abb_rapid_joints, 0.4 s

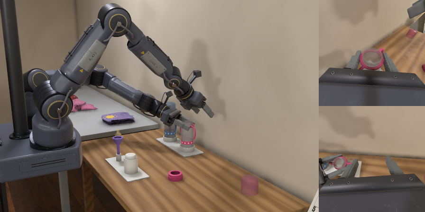R joints -4 37 -12 97 19 3 141, 646 -224 217, 70 12 -71, 17 -99 0, 74. L joints 20 84 50 79 24 -7 73, 661 -88 123, 58 -71 -40, -77 -64 3, 57. Torso joints 578. Base. Camera -165 -1463 595, 43 87 -23, 89 -45 -2
T_ROB_R: MoveAbsJ [-4.4,36.7,-11.6,96.5,19.1,2.5,141.4], vmax, fine, tool0;
T_ROB_R: g_MoveTo 74.1;
T_ROB_L: MoveAbsJ [19.6,84.0,50.2,79.2,24.5,-7.3,73.0], vmax, fine, tool0;
T_ROB_L: g_MoveTo 56.8;
Set_torso [577.6];
Set_base [0.0,0.0,0.0];

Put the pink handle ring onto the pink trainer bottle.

T_ROB_L: MoveAbsJ [19.8,84.2,50.2,79.1,24.4,-7.2,72.9], vmax, fine, tool0;
T_ROB_L: g_MoveTo 69.8;
Set_base [-0.1,0.1,0.0];
